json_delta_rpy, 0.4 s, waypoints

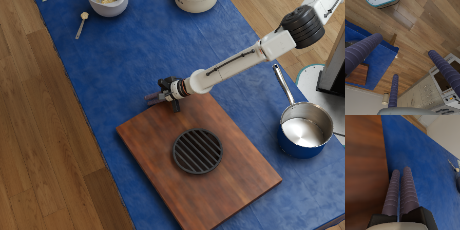R 618 -799 31, 21 -81 -55, 13 -54 83, 13. L 548 171 363, 1 0 -100, 0 100 0, 116. Camera 1387 -354 1431, -45 -21 -87, -33 94 -5

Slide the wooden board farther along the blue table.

{"right": {"position": {"x": 8.7, "y": 15.6, "z": -5.2}, "rotation": {"roll": 0.1, "pitch": 0.3, "yaw": 0.2}, "grip": 0.12}, "left": {"position": {"x": 1.2, "y": 0.1, "z": -0.5}, "rotation": {"roll": -0.1, "pitch": 0.0, "yaw": 0.0}}}
